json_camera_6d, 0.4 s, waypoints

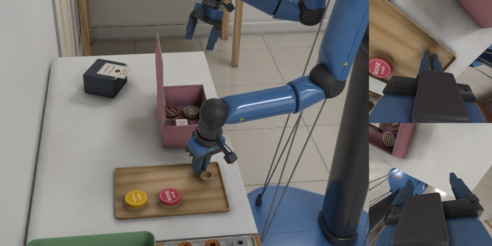R 51 -279 1956, -27 90 35, -68 -43 59, 94. L 42 124 1607, -15 66 73, 84 -31 45, 11. Base. Camera 1072, 2 -81 -58
{"right": {"position": [0.051, -0.279, 1.956], "rotation": [-0.679, 0.074, -0.730, -0.681, -0.435, 0.589], "gripper": 0.094}, "left": {"position": [0.042, 0.124, 1.607], "rotation": [-0.521, -0.682, 0.513, 0.840, -0.305, 0.448], "gripper": 0.011}, "base": [0.000, 0.000, 0.000]}

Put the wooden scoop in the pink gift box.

{"right": {"position": [0.051, -0.279, 1.956], "rotation": [-0.679, 0.073, -0.730, -0.681, -0.435, 0.589], "gripper": 0.094}, "left": {"position": [0.032, 0.061, 1.590], "rotation": [-0.682, -0.607, 0.407, 0.705, -0.402, 0.584], "gripper": 0.000}, "base": [0.000, 0.000, 0.000]}
